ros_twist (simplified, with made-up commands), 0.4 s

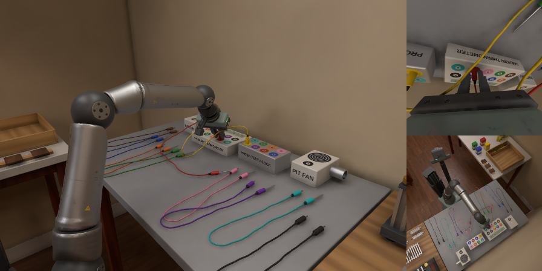R 674 6 68, 58 9 -81, -16 99 0, 18. Base. Camera -184 -533 469, 76 54 -37, 57 -82 -3

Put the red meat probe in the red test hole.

twist: {linear: {x: -0.056, y: -0.008, z: 0.096}, angular: {x: 0.00, y: 0.00, z: 0.00}}
gripper: {position: 0.018}
cmd_vel: {linear: {x: 0.000, y: 0.000}, angular: {z: 0.000}}
